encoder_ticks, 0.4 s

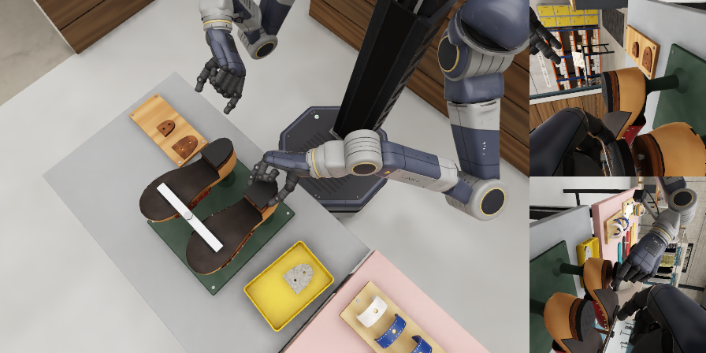R joints 30 28 -18 128 58 -99 -84, 448 -139 263, 78 7 -62, -8 100 1, 48, tips 15 4 124, 15 90 126, 6 44 74, -10 40 66, -21 40 59. L joints 56 50 -81 117 48 -52 -58, 512 78 200, 80 0 -60, 0 100 0, 33, tips 15 -14 124, 15 -78 125, 7 -45 62, -10 -43 56, -22 -42 51. Torso joints 562. Base. Camera 667 263 949, -23 -26 -94, -71 70 -2
2393,2362,1841,3499,2710,921,1093,48,15,4,124,15,90,126,6,44,74,-10,40,66,-21,40,59,2681,2618,1130,3374,2593,1453,1390,33,15,-14,124,15,-78,125,7,-45,62,-10,-43,56,-22,-42,51,562,0,0,2048

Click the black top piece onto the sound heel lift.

2397,2360,1844,3498,2715,920,1088,48,15,3,124,15,91,126,6,44,74,-10,40,66,-22,40,60,2685,2616,1128,3372,2595,1456,1386,18,16,-40,118,17,-51,119,7,-45,62,-10,-44,55,-21,-41,52,562,0,0,2048
